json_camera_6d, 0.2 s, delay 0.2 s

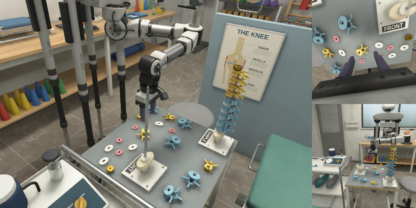R -34 46 895, -5 83 56, -56 44 -70, 57. Base. Camera 1407, 5 -83 -56
{"arm": {"position": [-0.034, 0.046, 0.895], "rotation": [0.828, 0.346, -0.441, -0.558, 0.439, -0.704], "gripper": 0.057}, "base": [0.000, 0.000, 0.000]}

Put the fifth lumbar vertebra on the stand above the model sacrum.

{"arm": {"position": [-0.013, 0.060, 0.887], "rotation": [0.828, 0.345, -0.441, -0.558, 0.439, -0.704], "gripper": 0.060}, "base": [0.000, 0.000, 0.000]}
